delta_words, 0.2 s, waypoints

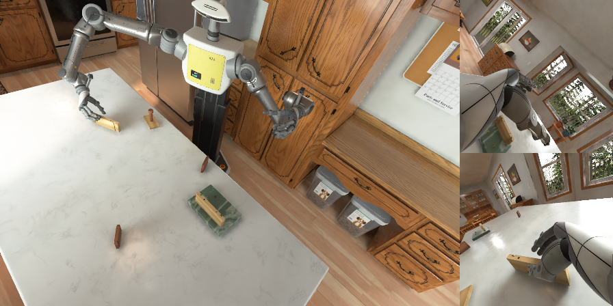R -540 962 1057, 79 57 -21, -23 -4 -97, 30, tips 15 28 134, 25 74 135, 6 75 135, -11 75 132. L 276 597 757, -97 4 -22, -22 6 97, 104, tips 9 10 133, 25 -112 135, 7 -113 135, -11 -113 131. Base. Camera 1959, 13 73 67, 98 -18 0

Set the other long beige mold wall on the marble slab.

R right 2 down 21 tipaway 0 open 1t500499501i500501501m500500501r500500500 L right 0 tipaway 0
